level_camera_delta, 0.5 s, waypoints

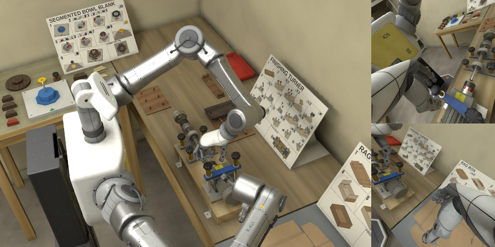R 104 1245 968, -24 97 6, 75 14 65, 89, tips 10 -2 134, 25 104 136, 6 104 135, -12 104 131. L -13 1252 1212, 1 100 1, 99 -1 -14, 46, tips 13 -19 134, 26 -82 136, 6 -82 136, -11 -43 71. Base. Camera 1492, -6 66 74, 100 9 0

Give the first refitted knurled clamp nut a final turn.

R500500500500500500499t500499500m500501499r500500500 L482503492499441500501t500501500i499500499m500500499r500500500 B500500500
